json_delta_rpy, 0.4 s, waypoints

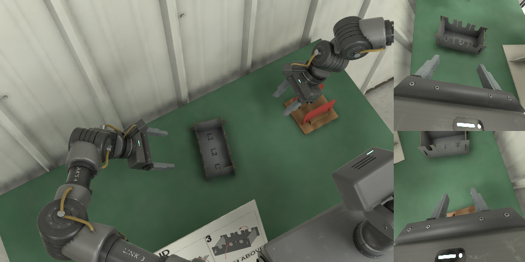R 501 -137 118, 6 54 -84, 99 -11 0, 52. L 538 216 102, -19 -71 -67, -96 27 -1, 90. Camera 14 324 1423, 37 -15 -92, -46 -88 -5

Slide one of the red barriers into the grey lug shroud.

{"right": {"position": {"x": 9.7, "y": -101.9, "z": 20.0}, "rotation": {"roll": 5.1, "pitch": -0.8, "yaw": 5.8}, "grip": 0.34}, "left": {"position": {"x": 0.2, "y": 1.1, "z": -0.1}, "rotation": {"roll": -0.4, "pitch": 0.5, "yaw": 0.0}}}
